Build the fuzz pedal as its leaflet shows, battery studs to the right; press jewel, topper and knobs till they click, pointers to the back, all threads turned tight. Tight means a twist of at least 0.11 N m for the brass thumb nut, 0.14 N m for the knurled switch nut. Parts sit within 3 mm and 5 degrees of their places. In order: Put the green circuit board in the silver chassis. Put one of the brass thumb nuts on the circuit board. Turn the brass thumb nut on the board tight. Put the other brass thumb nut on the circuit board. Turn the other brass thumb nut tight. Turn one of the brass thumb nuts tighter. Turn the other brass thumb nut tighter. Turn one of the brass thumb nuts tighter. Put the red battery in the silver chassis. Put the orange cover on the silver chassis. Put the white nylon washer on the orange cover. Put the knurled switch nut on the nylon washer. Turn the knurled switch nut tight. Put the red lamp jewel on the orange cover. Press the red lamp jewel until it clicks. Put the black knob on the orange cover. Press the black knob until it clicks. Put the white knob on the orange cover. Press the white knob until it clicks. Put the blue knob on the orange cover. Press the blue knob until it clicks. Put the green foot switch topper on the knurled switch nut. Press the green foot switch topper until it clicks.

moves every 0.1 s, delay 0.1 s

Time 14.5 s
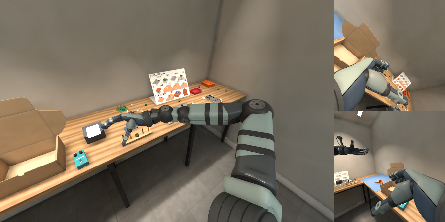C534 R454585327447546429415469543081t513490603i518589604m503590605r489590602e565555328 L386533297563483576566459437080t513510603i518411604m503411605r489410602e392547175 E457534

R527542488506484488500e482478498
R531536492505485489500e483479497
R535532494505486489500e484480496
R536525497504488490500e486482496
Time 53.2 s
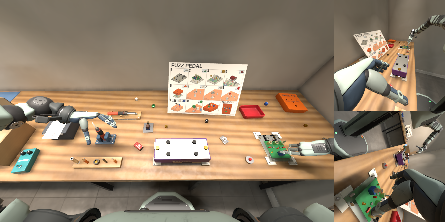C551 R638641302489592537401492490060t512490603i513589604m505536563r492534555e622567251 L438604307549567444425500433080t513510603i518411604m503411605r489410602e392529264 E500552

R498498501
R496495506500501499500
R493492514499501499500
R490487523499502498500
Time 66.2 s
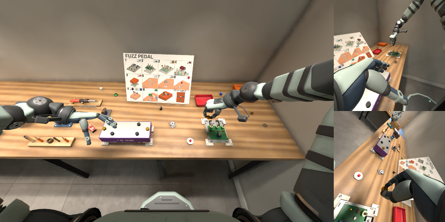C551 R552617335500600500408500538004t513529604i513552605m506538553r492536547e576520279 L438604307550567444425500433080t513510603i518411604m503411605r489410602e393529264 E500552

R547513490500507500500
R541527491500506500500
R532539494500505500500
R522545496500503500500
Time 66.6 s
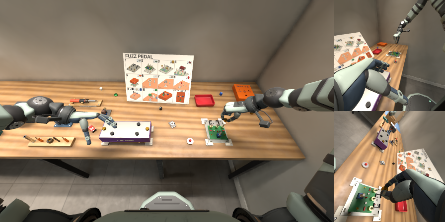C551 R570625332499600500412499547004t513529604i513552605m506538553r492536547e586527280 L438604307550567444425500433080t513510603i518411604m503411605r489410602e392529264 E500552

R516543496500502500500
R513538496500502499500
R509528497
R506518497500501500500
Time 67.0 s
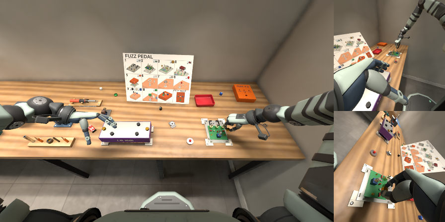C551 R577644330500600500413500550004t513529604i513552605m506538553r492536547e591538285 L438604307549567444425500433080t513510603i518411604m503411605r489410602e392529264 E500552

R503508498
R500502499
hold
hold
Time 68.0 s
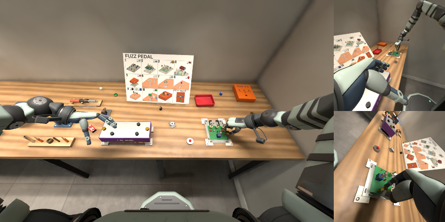C551 R578646330500600500414500551004t513529604i513552605m506538553r492536547e592540286 L438604307549567444425500433080t513510603i518411604m503411605r489410602e392529264 E500552

hold
R500500499501500500500
R499503499
R499505498
R498505499
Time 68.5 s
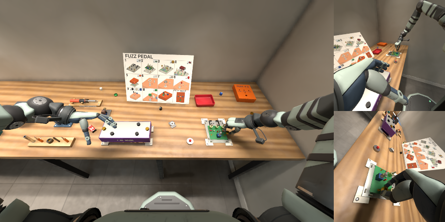C551 R577648330500600500414499551004t513529604i513552605m506538553r492536547e592541287 L438604307549567444425500433080t513510603i518411604m503411605r489410602e392529264 E500552

R498505499
R499504499
R499504499501500500500
R499505499
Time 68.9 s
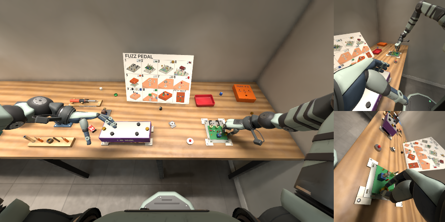C551 R577650330500600501414499551004t513529604i513552605m506538553r492536547e592543287 L438604307549567444425500433080t513510603i518411604m503411605r489410602e392529264 E500552

R499505499
R500504500
R500504499
R500503499
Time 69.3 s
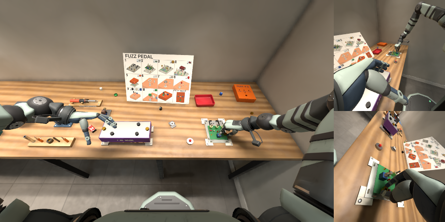C551 R577652330500600501414499551004t513529604i513552605m506538553r492536547e592545288 L438604307549567444425500433080t513510603i518411604m503411605r489410602e392529264 E500552

R500501499
Rt502510497i501490497
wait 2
Rt500505499i501495499m500500501
Rt500498500i500502500r500500501
Rt499495500i500505500m500500502r500499502
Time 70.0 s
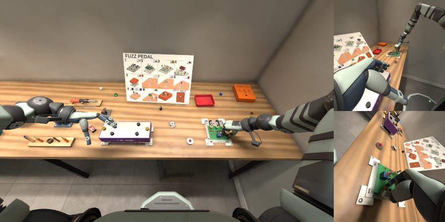C551 R577653330500600501414499551005t513528605i513553605m506538554r492536547e592545288 L438604307549567444425500433080t513510603i518411604m503411605r489410602e392529264 E500552

Rt497496500i503504500m500500502
R500500499t492499500i507501500m500500502r500499502
Rt489504500i510497500m500500502r500500502
Rt490505500i509495500
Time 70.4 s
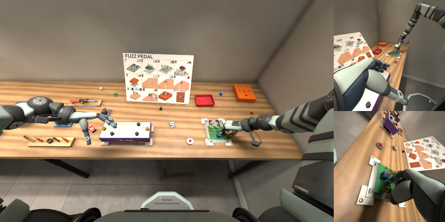C551 R577653330500600501414499551009t506525605i520555605m506538556r492535549e592545288 L438604307549567444425500433080t513510603i518411604m503411605r489410602e392529264 E500552

Rt496506500i504494500
Rt503507499i499494499m500500501r500500501
Rt507509499i496492498
Rt507506500m500500501
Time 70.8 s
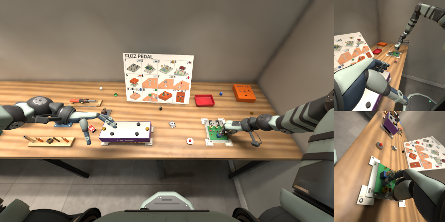C551 R577653330500600501414499551000t503532604i522548605m506538557r492535551e592545289 L438604307549567444425500433080t513510603i518411604m503411605r489410602e392529264 E500552

Ri497496499
Rt506504499
Rt507504498i497496498m500500501r500500501
Rt507504498i496496498
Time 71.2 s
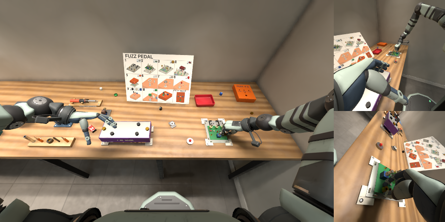C551 R577653330500600501414499551000t506531605i521549605m506538558r492535551e592545289 L438604307549567444425500433080t513510603i518411604m503411605r489410602e392529264 E500552

Rt507505498i495496498
Rt507506498i495495498
Rt507507498i496494498
Rt507507498
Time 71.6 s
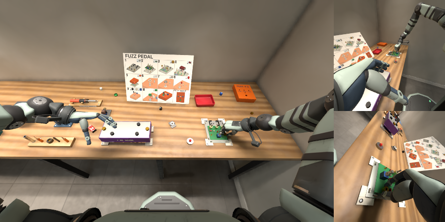C551 R576653330500600501414499551004t511528605i514552605m506538559r492535552e592545289 L438604307549567444425500433080t513510603i518411604m503411605r489410602e392529264 E500552

Rt503500500i498500500
Rt502498500i499503500
Rt501496500i499504500
Rt499497499i501503499
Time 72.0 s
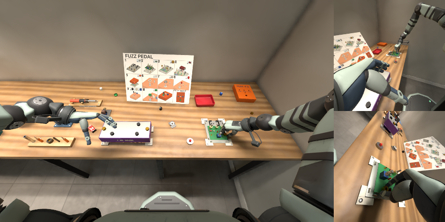C551 R577653330500600501414499551008t514525605i512555606m506538559r492535552e592545289 L438604307550567444425500433080t513510603i518411604m503411605r489410602e392529264 E500552

Rt494498500i506501500
Rt489502500i510498500
Rt489505500i511495500
Rt493506500i506494500
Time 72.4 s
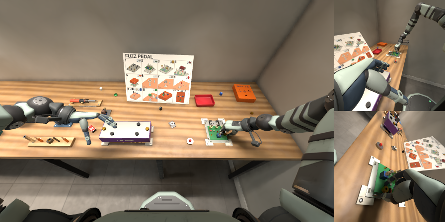C551 R577653330500600501414499551006t504526605i522553605m506538559r492535552e592545288 L438604307549567444425500433080t513510603i518411604m503411605r489410602e392529264 E500552

Rt500507499i501495499
Rt505508499i497493499
Rt506508499i495493498
Rt506505500i496496499
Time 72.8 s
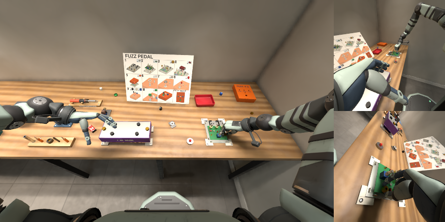C551 R577653330500600501414499551000t504532605i522548605m506538559r492535552e592545289 L438604307549567444425500433080t513510603i518411604m503411605r489410602e392529264 E500552

Rt506504499
Rt507504499
Rt507504498i497496498
Rt508505498i496496498
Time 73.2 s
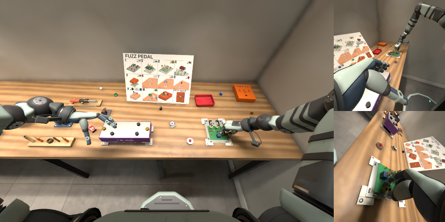C551 R577653330500600501414499551001t506530605i520549605m506538559r492535552e592545289 L438604307549567444425500433080t513510603i518411604m503411605r489410602e392529264 E500552

Ri495496498
Rt508506498i496495498
Ri497494498
Rt505507498
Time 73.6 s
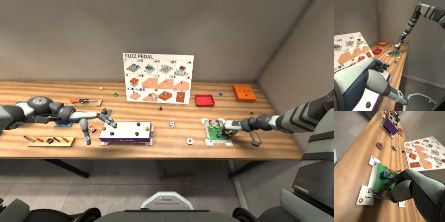C551 R577653330500600501414499551004t513528605i514552605m506538559r492535552e592545288 L438604307550567444425500433080t513510603i518411604m503411605r489410602e392529264 E500552

Rt502499500i499501500
Rt501496500i499504500
hold
Rt496497500i503502500
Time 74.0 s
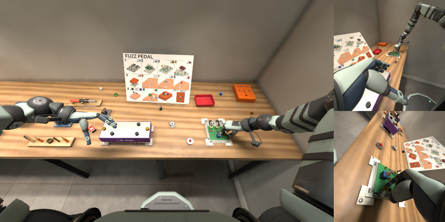C551 R577653330500600501414499551008t514525605i513555605m506538559r492535552e592545289 L438604307550567444425500433080t513510603i518411604m503411605r489410602e392529264 E500552

Rt491500500i508500500
Rt488504500i511497500
Rt491506500i509495500
Rt497507499i504494499
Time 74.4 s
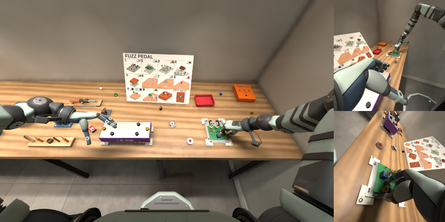C551 R577653330500600501414499551005t502527605i523552605m506538559r492535552e592545288 L438604307549567444425500433080t513510603i518411604m503411605r489410602e392529264 E500552

Rt503508499i498494499
Rt506508499i495492498
Rt507505500i496495499
hold
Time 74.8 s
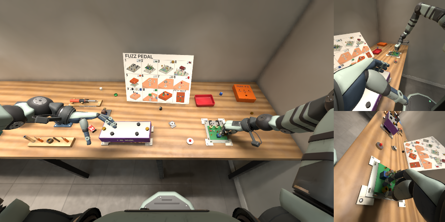C551 R577653330500600501414499551000t504532605i521548605m506538559r492535552e592545289 L438604307549567444425500433080t513510603i518411604m503411605r489410602e392529264 E500552

Rt506504499i497496499
Rt507504498i497496498
Rt507505498i496496498
Rt508505498i496495498
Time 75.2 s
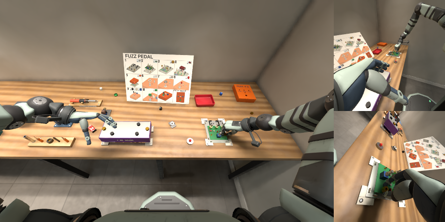C551 R577653330500600501414499551002t507530605i519550605m506538559r492535552e592545289 L438604307549567444425500433080t513510603i518411604m503411605r489410602e392529264 E500552

Rt508506498i496495498
Ri496494498
Rt506507498
Rt503500500i499500500
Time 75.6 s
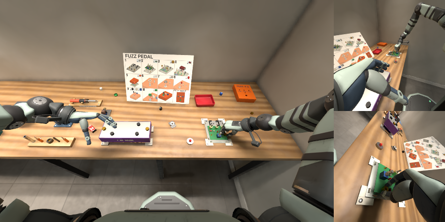C551 R577653330500600501414499551004t513528605i513552606m506538559r492535552e592545288 L438604307550567444425500433080t513510603i518411604m503411605r489410602e392529264 E500552

Rt502497500i500503500
Rt501496500i499504500
Rt498497500i502503500
Rt493499500i507501500
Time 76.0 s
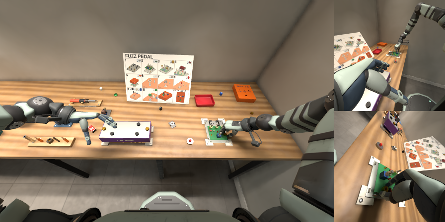C551 R577653330500600501414499551009t514525605i513556606m506538559r492535552e592545289 L438604307549567444425500433080t513510603i518411604m503411605r489410602e392529264 E500552

Rt489503500i511497500
Rt489505500i510495500
Rt494506499i505494499
Rt501507499i500494499
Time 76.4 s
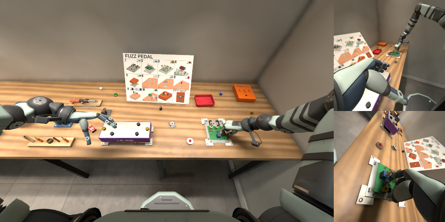C551 R577653330500600501414499551003t502528605i525551605m506538559r492535552e592545288 L438604307549567444425500433080t513510603i518411604m503411605r489410602e392529264 E500552

Rt506508499i496493498
Rt506508499i495493498
Rt506505500i496496499
Rt506504499
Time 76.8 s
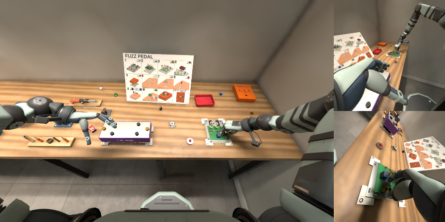C551 R577653330500600501414499551000t504532605i521548605m506538559r492535552e592545289 L438604307549567444425500433080t513510603i518411604m503411605r489410602e392529264 E500552

Rt507504499i497496499
Rt507505498i496496498
Rt508505498i496496498
Rt508506498i496495498
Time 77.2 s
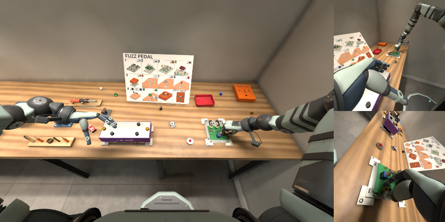C551 R577653330500600501414499551002t508529605i518551606m506538559r492535552e592545289 L438604307549567444425500433080t513510603i518411604m503411605r489410602e392529264 E500552

Ri496494498
Rt506507498
hold
Rt502498500i499502500
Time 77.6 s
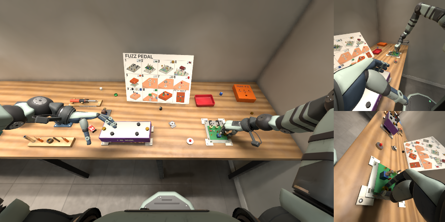C551 R577653330500600501414499551004t514528605i513552606m506538559r492535552e592545289 L438604307550567444425500433080t513510603i518411604m503411605r489410602e392529264 E500552

Rt501496500i499505500
Rt500496500i501504500
Rt495498500i505502500
Rt490501500i509499500
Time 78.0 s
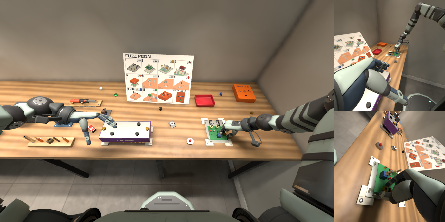C551 R577653330500600501414499551010t513524605i514556606m506538559r492535552e592545289 L438604307549567444425500433080t513510603i518411604m503411605r489410602e392529264 E500552

Rt488505500i510496500
Rt492506499i507494499
Rt498507499i502494499
Rt504508499i498493499
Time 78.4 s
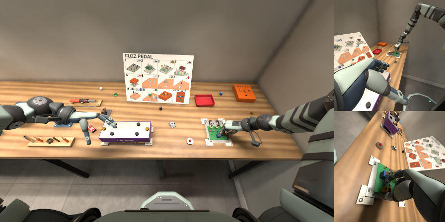C551 R577653330500600501414499551001t502530604i524550605m506538559r492535552e592545288 L438604307549567444425500433080t513510603i518411604m503411605r489410602e392529264 E500552

Rt507508499i496492498
Rt507505500i497495499
Ri497496499
Rt507504499i497496498
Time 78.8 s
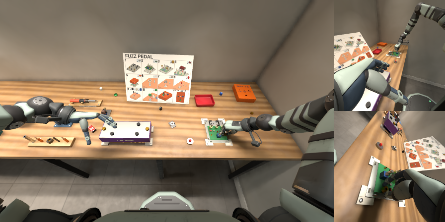C551 R577653330500600501414499551000t504532605i522548605m506538559r492535552e592545288 L438604307549567444425500433080t513510603i518411604m503411605r489410602e392529264 E500552

R500500499i496496498
Rt508504498i496496498
Rt508505498i495496498
Rt508506498
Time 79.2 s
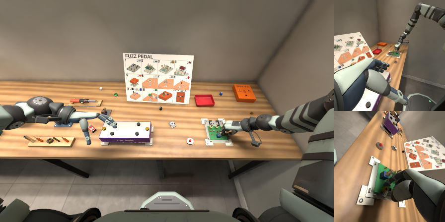C551 R577653330500600501414499551003t508529605i517551605m506538559r492535552e592545289 L438604307549567444425500433080t513510603i518411604m503411605r489410602e392529264 E500552

Rt507507498i496494498
Rt506507498i498493498
Rt503499500i498501500
Rt502496500i500503500
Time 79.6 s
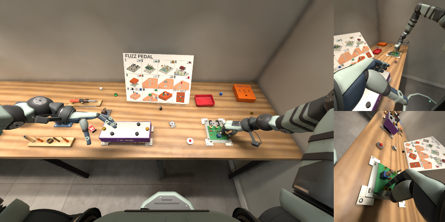C551 R577653330500600501414499551005t513528605i513553605m506538559r492535552e592545289 L438604307549567444425500433080t513510603i518411604m503411605r489410602e392529264 E500552

Rt501496500i499504500
Rt497497500i503503500
Rt492500500i508500500
Rt489503500i511497500
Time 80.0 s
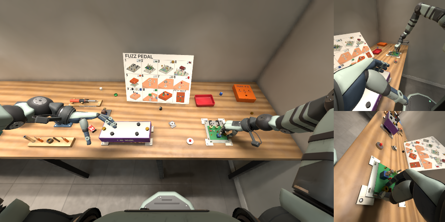C551 R577653330500600501414499551010t511524605i516556606m506538559r492535552e592545289 L438604307549567444425500433080t513510603i518411604m503411605r489410602e392529264 E500552

Rt490505500i510495500
Rt495506499i504494499
Rt502508499i499494499
Rt506509499i496493499
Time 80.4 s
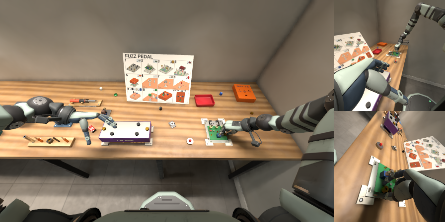C551 R577653330500600501414499551000t502531604i524549605m506538559r492535552e592545288 L438604307549567444425500433080t513510603i518411604m503411605r489410602e392529264 E500552

Rt507506500i496494499
Ri497496499
Rt507504499i497496498
Ri497496498
Rt507504498i496496498
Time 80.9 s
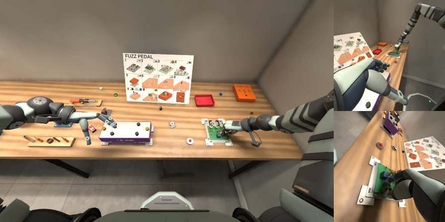C551 R577653330500600501414499551000t505531605i521548605m506538559r492535552e592545289 L438604307549567444425500433080t513510603i518411604m503411605r489410602e392529264 E500552

Rt507505498i495496498
Rt508506498i495495498
Rt507507498i496494498
Rt506507498
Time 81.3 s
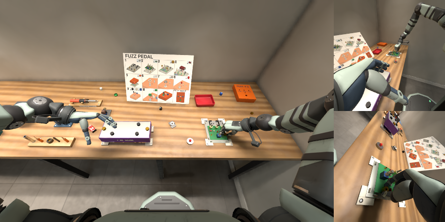C551 R576653330500600501414499551004t510528605i515551606m506538559r492535552e592545289 L438604307549567444425500433080t513510603i518411604m503411605r489410602e392529264 E500552

Rt503500500i499500500
Rt502498500i499503500
Rt501496500i499504500
Rt499497499i501503499
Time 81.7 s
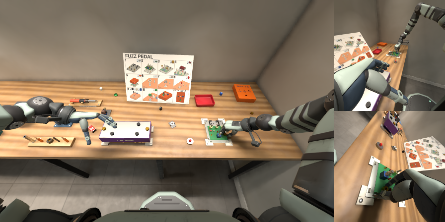C551 R577653330500600501414499551007t514526605i513555606m506538559r492535552e592545289 L438604307550567444425500433080t513510603i518411604m503411605r489410602e392529264 E500552

Rt494498499i506501499
Rt490502500i510498500
Rt489505500i511496500
Rt493506500i506494500
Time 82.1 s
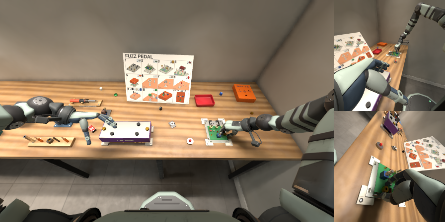C551 R577653330500600501414499551008t506525605i520554605m506538559r492535552e592545289 L438604307549567444425500433080t513510603i518411604m503411605r489410602e392529264 E500552

Rt499507500i501494500
Rt505508499i497493499
Rt506508499i495493498
Rt506504500i496496499
